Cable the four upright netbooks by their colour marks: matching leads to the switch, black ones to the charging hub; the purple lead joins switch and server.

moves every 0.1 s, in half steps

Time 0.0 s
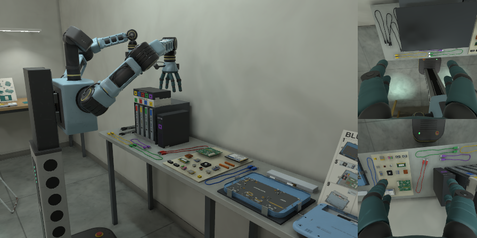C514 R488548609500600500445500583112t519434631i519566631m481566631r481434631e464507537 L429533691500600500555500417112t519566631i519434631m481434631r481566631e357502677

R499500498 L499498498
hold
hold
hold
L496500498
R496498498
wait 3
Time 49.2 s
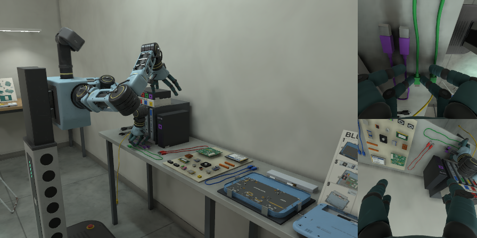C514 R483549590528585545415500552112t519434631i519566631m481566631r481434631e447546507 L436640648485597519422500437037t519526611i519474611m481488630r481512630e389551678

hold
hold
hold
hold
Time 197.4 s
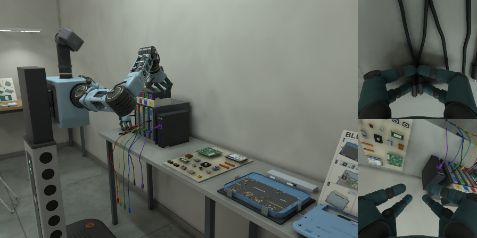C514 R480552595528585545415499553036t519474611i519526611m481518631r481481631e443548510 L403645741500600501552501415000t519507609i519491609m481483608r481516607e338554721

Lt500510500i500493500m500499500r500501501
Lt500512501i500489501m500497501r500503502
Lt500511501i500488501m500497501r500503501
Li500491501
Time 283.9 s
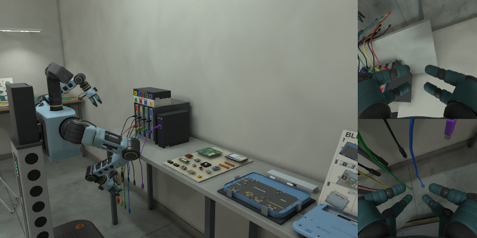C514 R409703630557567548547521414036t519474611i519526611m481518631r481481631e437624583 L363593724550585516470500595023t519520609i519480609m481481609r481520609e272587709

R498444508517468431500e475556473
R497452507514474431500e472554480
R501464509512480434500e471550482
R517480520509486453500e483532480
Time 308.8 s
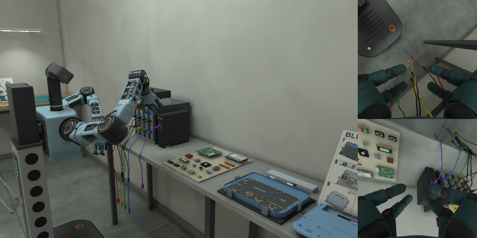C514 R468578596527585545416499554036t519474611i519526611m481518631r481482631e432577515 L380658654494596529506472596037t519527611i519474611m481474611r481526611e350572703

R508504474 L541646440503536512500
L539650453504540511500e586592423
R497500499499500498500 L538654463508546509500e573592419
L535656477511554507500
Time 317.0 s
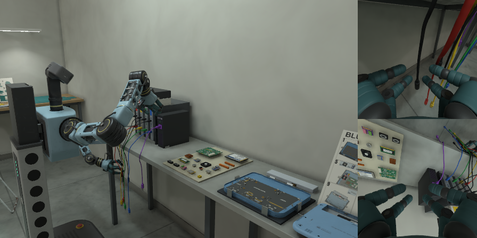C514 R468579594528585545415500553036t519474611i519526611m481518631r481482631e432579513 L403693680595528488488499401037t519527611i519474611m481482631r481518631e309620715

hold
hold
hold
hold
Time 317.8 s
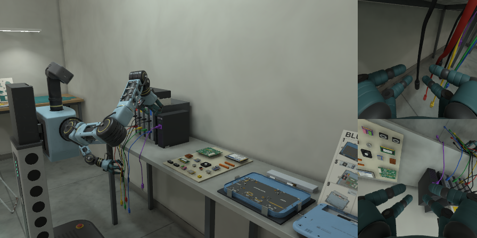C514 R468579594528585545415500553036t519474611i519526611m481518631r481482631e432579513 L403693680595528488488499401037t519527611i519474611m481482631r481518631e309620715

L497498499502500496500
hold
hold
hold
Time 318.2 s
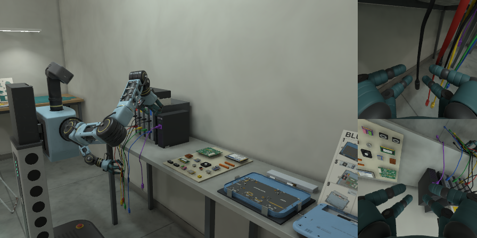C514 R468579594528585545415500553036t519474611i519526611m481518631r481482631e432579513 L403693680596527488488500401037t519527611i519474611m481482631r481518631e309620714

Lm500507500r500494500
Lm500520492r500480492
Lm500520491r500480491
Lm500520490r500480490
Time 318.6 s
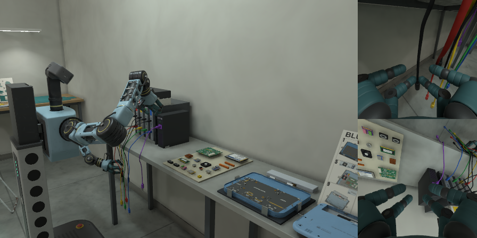C514 R468579594528585545415500553036t519474611i519526611m481518631r481482631e432579513 L403693680596527488488500401037t519527611i519474611m481491629r481510629e309620714

Lm500519489r500481489
hold
hold
hold
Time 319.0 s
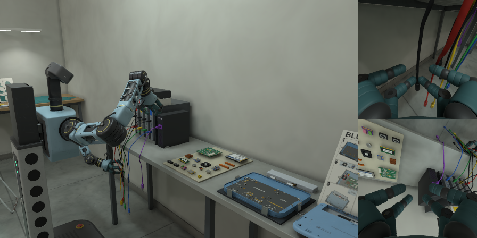C514 R468579594528585545415500553036t519474611i519526611m481518631r481482631e432579513 L403693680596527488488500401037t519527611i519474611m481492628r481509628e309620714

hold
hold
hold
hold
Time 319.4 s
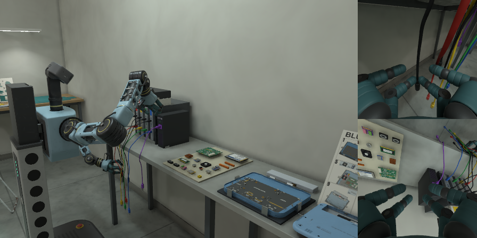C514 R468579594528585545415500553036t519474611i519526611m481518631r481482631e432579513 L403693680596527488488500401037t519527611i519474611m481492628r481509628e309620714

hold
hold
hold
hold
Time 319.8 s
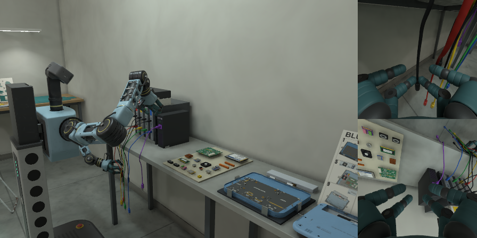C514 R468579594528585545415500553036t519474611i519526611m481518631r481482631e432579513 L403693680596527488488500401037t519527611i519474611m481492628r481509628e309620714

hold
hold
hold
hold
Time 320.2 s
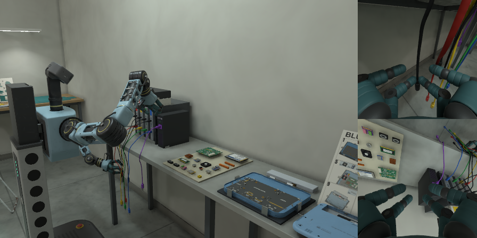C514 R468579594528585545415500553036t519474611i519526611m481518631r481482631e432579513 L403693680596527488488500401037t519527611i519474611m481492628r481509628e309620714

hold
hold
hold
hold
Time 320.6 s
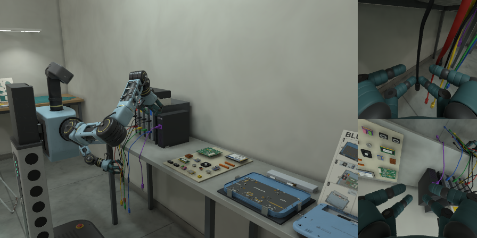C514 R468579594528585545415500553036t519474611i519526611m481518631r481482631e432579513 L403693680596527488488500401037t519527611i519474611m481492628r481509628e309620714

hold
hold
hold
hold
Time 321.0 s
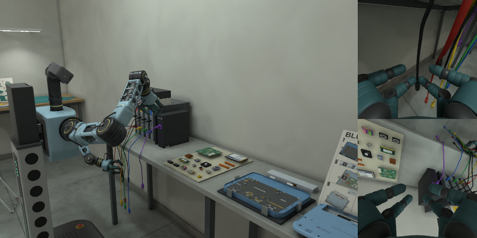C514 R468579594528585545415500553036t519474611i519526611m481518631r481482631e432579513 L403693680596527488488500401037t519527611i519474611m481492628r481509628e309620714

hold
hold
hold
hold
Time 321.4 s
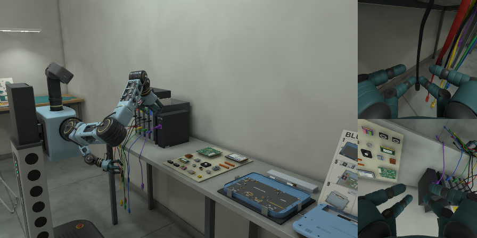C514 R468579594528585545415500553036t519474611i519526611m481518631r481482631e432579513 L403693680596527488488500401037t519527611i519474611m481492628r481509628e309620714

hold
hold
L472490503
L445480505e445482505
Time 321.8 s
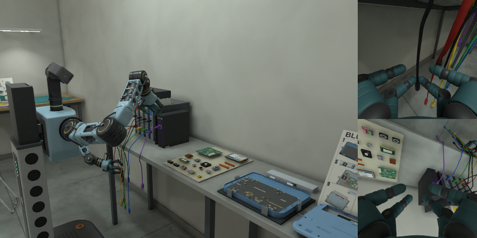C514 R468579594528585545415500553036t519474611i519526611m481518631r481482631e432579513 L402692680596527488488500401037t519527611i519474611m481492628r481509628e308619715

L417470510e415474502
L404466511
L396462513e394458491
L398462510497500499500e398452486
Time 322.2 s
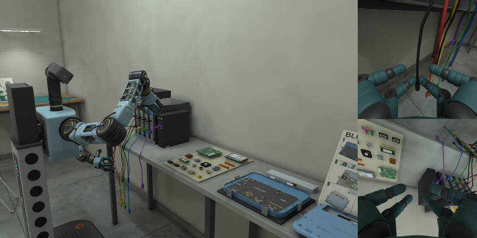C514 R468579594528585545415500553036t519474611i519526611m481518631r481482631e432579513 L389688682596527489488500401037t519527611i519474611m481492628r481509628e293614715

L416464504488496500500
L443468490473490502500
R500500500 L488472465456482505500
L527474440442476509500
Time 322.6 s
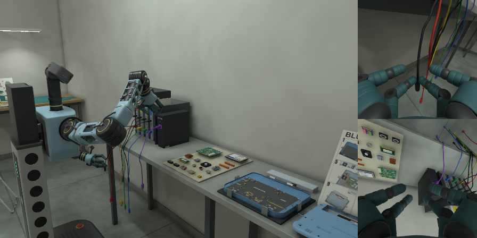C514 R468579594528585545415500553036t519474611i519526611m481518631r481482631e432579513 L377682681596528490494488401037t519527611i519474611m481492628r481509628e282608712

L558472418437472512500
L571472404434468514500
L576470396434468518500e590558507
L575470395435466520500
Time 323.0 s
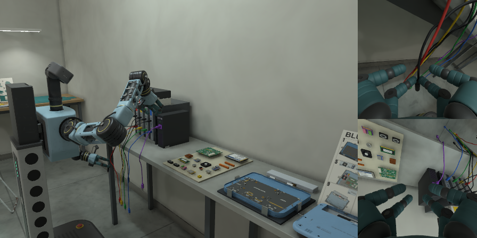C514 R468579594528585544415500553036t519474611i519526611m481518631r481482631e432579513 L386678669595531496510456411037t519527611i519474611m481492628r481509628e292616713

L573468396437466524500
L569466398438464525500
L564462404439464527500
L558460409439464530500
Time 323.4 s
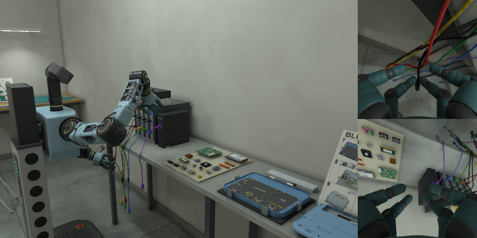C514 R469579594528585544415500553036t519474611i519526611m481518631r481482631e432579513 L400672650590544502536428440037t519527611i519474611m481492628r481509628e311627711

L552456415441462530500
L544450422442462532500
L538446431446460535500
L530440440447460536500
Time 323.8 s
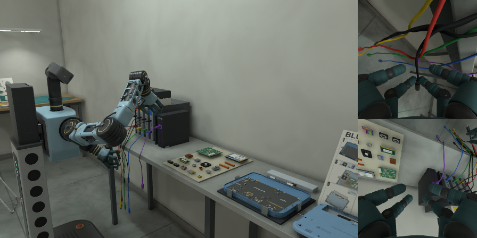C514 R469579594528585544415500553036t519474611i519526611m481518631r481482631e432579513 L409664637579561503560423477037t519527611i519474611m481492628r481509628e329635702

L523434449448458538500e591510441
L515426459451458539500e585500444
L508418470454456539500
L501412478456456543500
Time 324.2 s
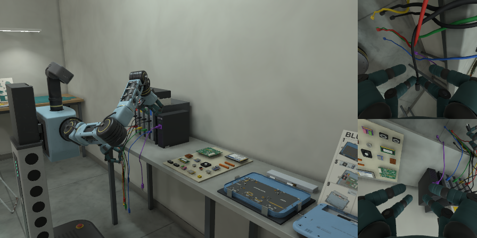C514 R469579594528585544415500553036t519474611i519526611m481518631r481482631e432579513 L412653629563578501577438515037t519527611i519474611m481492628r481509628e343636692

L494404490458454544500e577470454
L487396501461452544500e578440474
L480384514466450544500e575410497
L478376525471448545500e565380519
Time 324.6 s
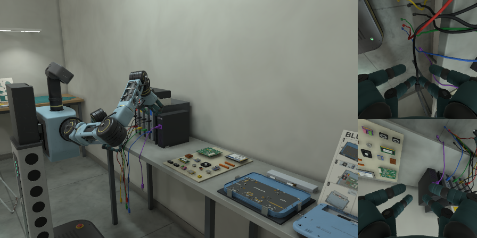C514 R469579594528585545415500553036t519474611i519526611m481518631r481482631e432579513 L410639628544590496581462545037t519527611i519474611m481492628r481509628e356628687

L473366537476444545500e550350540
L471360545479440543500e530330547
L470354555484438540500e506324552
L473354563489434537500e482322548
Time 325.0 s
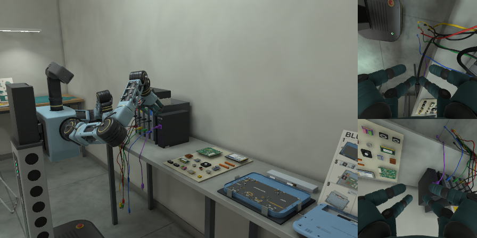C514 R469579594528585545415500553036t519474611i519526611m481518631r481482631e432579513 L405614635520598493564492576037t519527611i519474611m481492628r481509628e362603694

L477356570493432532500e464324538
L483360573498428527500e450330525
L490370573501426521500e443344511
L499384573505424513500e440360497
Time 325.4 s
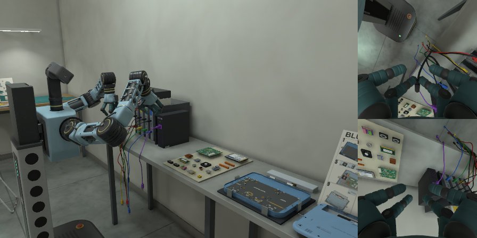C514 R469579594528585545415500553036t519474611i519526611m481518631r481482631e432579513 L402591647505600496529503596037t519527611i519474611m481492628r481509628e355574699

L510402571508424505500e440374485
L519420570511426498500e442392477
L527442565513426490500e447408474
L537462562513428483500e452422470
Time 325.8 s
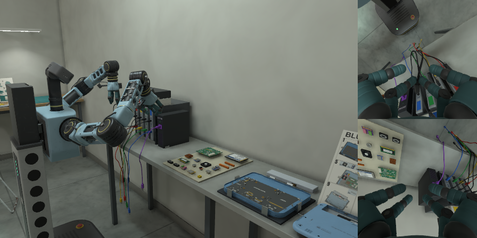C514 R469579594528585545415500553036t519474611i519526611m481518631r481482631e432579513 L405577659503600502486498599037t519527611i519474611m481492628r481509628e346555696

L546484557512428474500e460440475
L551500551512432469500e472464484
L554516547510444471500e488488496
L553524543508460474500e501502502
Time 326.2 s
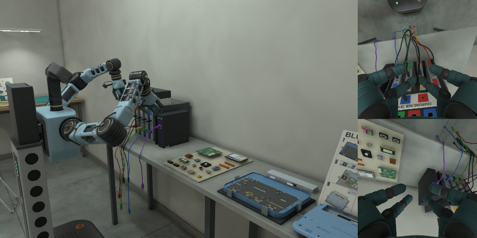C514 R468579594528585545415500553036t519474611i519526611m481518631r481482631e432579513 L414575668515598512448497585037t519527611i519474611m481492628r481509628e341547692

L552530541504478484500
L549530538
L533524527
hold
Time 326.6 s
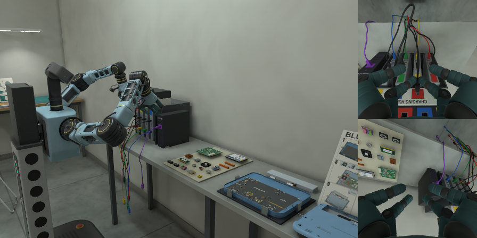C514 R469579594528585545415500553036t519474611i519526611m481518631r481482631e432579513 L422580674520597516440499580037t519527611i519474611m481492628r481509628e343549693

L503504505
hold
L497498499502500499500
hold
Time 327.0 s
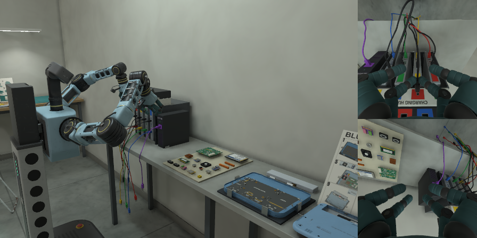C514 R468579594528585545415500553036t519474611i519526611m481518631r481482631e432579513 L423580675520597516440499580037t519527611i519474611m481492628r481509628e344550693

hold
hold
hold
hold
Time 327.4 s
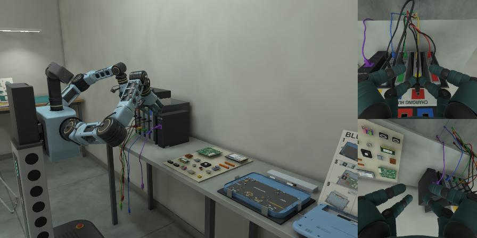C514 R469579594528585545415500553036t519474611i519526611m481518631r481482631e432579513 L423580674520597516440499580037t519527611i519474611m481492628r481509628e344550693

hold
hold
hold
L500500504495498503500
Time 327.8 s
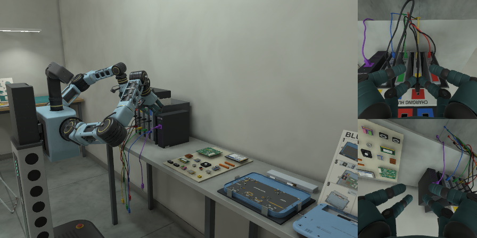C514 R469579594528585545415500553036t519474611i519526611m481518631r481482631e432579513 L423580674520597516440499580037t519527611i519474611m481492628r481509628e344550693

L505498509491498508500
L508498509490498511500
L508498509490498511500
hold
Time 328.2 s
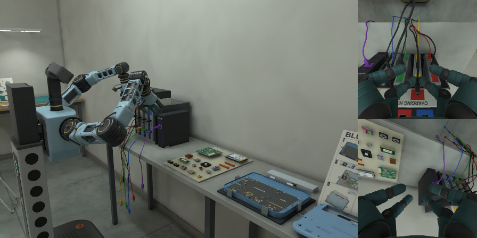C514 R469579594528585545415500553036t519474611i519526611m481518631r481482631e432579513 L424580676515598511439500579037t519527611i519474611m481492628r481509628e347551691

L500498504
hold
L498498501500500500500
hold
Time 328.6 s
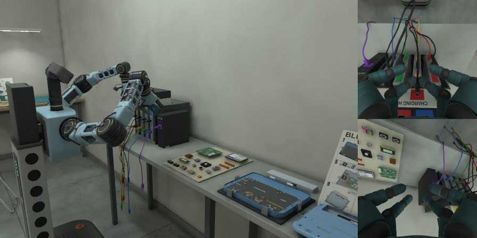C514 R468579594528585545415500553036t519474611i519526611m481518631r481482631e432579513 L425580676514599510439500579037t519527611i519474611m481492628r481509628e348551691

hold
hold
hold
hold
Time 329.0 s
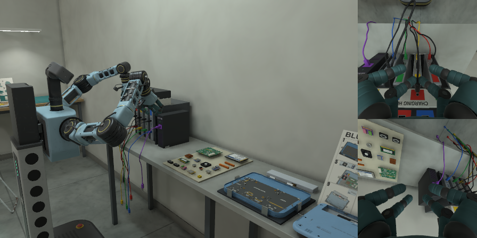C514 R469579594528585545415500553036t519474611i519526611m481518631r481482631e432579513 L425580676514599510439500579037t519527611i519474611m481492628r481509628e348551691

hold
hold
hold
hold
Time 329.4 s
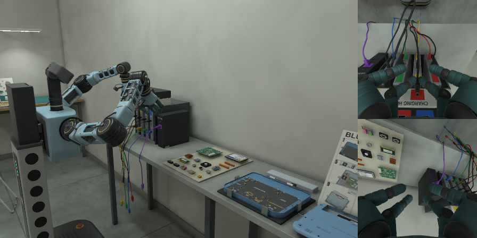C514 R469579594528585545415500553036t519474611i519526611m481518631r481482631e432579513 L425580676514599510439500579037t519527611i519474611m481492628r481509628e348551691

L501500506
L507500512
L513500513
L513498513
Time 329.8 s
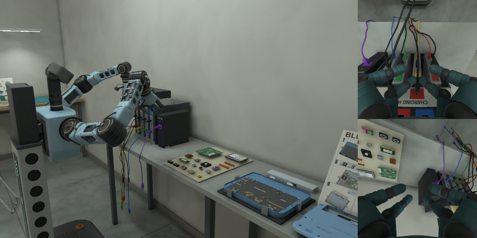C514 R469579594528585545415500553036t519474611i519526611m481518631r481482631e432579513 L426580678514599510439500579037t519527611i519474611m481492628r481509628e349552690

hold
L503498505
hold
hold
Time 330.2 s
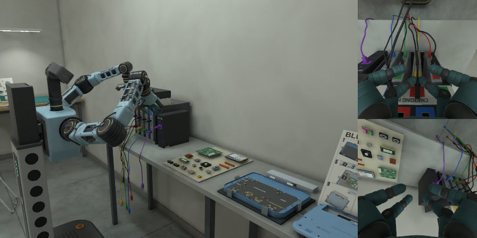C514 R468579594528585545415500553036t519474611i519526611m481518631r481482631e432579513 L428580678513599510439500579037t519527611i519474611m481493628r481509628e350552689

hold
hold
L486498492
L476498484
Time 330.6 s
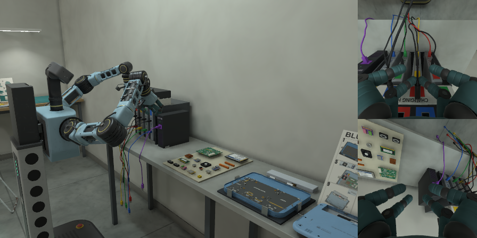C514 R469579594528585545415500553036t519474611i519526611m481518631r481482631e432579513 L427580678514599510439500579037t519527611i519474611m481493628r481509628e350552689

L468500477e480490510
L468500477e482490509
L475498485e487492505
L486498492
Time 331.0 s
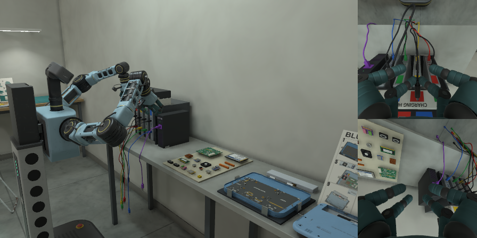C514 R468579594528585545415500553036t519474611i519526611m481518631r481482631e432579513 L423580675514598510439500579037t519527611i519474611m481493628r481509628e346551691

hold
hold
hold
hold
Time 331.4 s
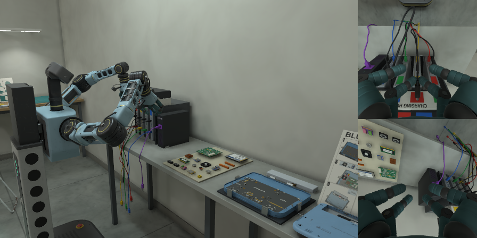C514 R469579594528585545415500553036t519474611i519526611m481518631r481482631e432579513 L422580674514599510439500579037t519527611i519474611m481493628r481509628e346551692

hold
hold
hold
L497500499497500507500
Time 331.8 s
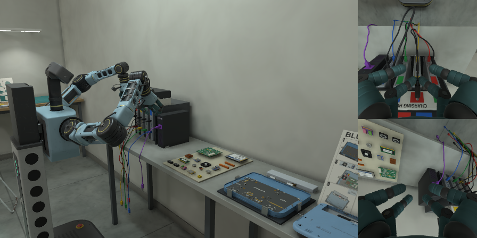C514 R469579594528585545415500553036t519474611i519526611m481518631r481482631e432579513 L422580674514599510439500579037t519527611i519474611m481493628r481509628e346551692

L497502499491502512500
L500504500486502520500
L500506500483500522500
L500506500483500522500
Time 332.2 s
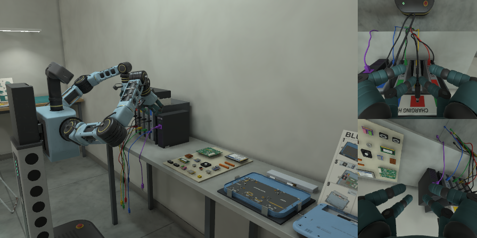C514 R469579594528585545415500553036t519474611i519526611m481518631r481482631e432579513 L423581674504600503439500579037t519527611i519474611m481493628r481509628e350552689

L498506501485500518500
L498502501491500512500
hold
L496500500
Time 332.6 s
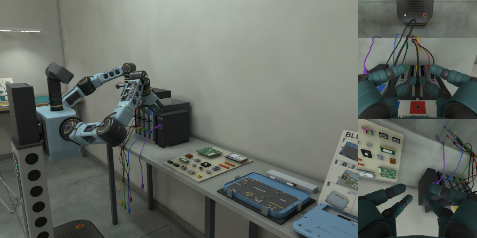C514 R469579594528585545415500553036t519474611i519526611m481518631r481482631e432579513 L423582674495600497439500579037t519527611i519474611m481493628r481509628e354555687

hold
hold
hold
hold
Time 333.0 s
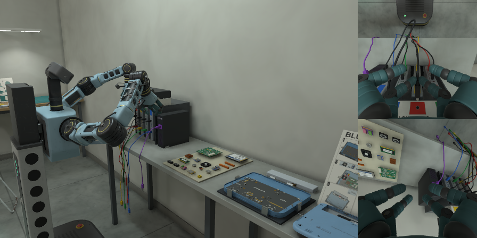C514 R469579594528585545415500553036t519474611i519526611m481518631r481482631e432579513 L422582674495600497439500579037t519527611i519474611m481493628r481509628e354555687

hold
hold
hold
L503498505
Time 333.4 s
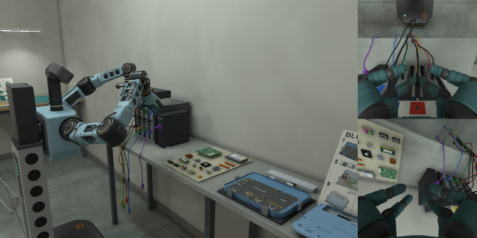C514 R469579594528585545415500553036t519474611i519526611m481518631r481482631e432579513 L422582674495600497439500579037t519527611i519474611m481493628r481509628e354555687

L509500511
L513500513
L513500513
L512500512501500497500
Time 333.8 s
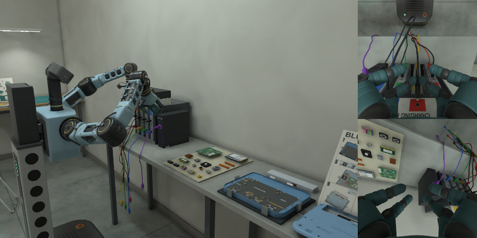C514 R469579594528585545415500553036t519474611i519526611m481518631r481482631e432579513 L425582676495600497439500579037t519527611i519474611m481493628r481509628e356555685

L511498510
L511496510
L508492509
L506488506
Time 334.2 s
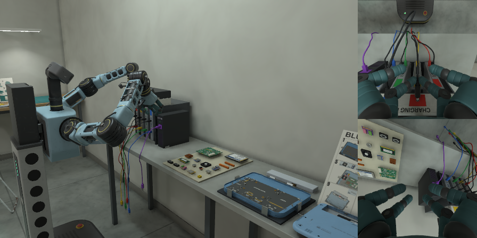C514 R469579594528585545415500553036t519474611i519526611m481518631r481482631e432579513 L427581678496600497439500579037t519527611i519474611m481493628r481509628e358556682

L502486503
L500488504
hold
hold
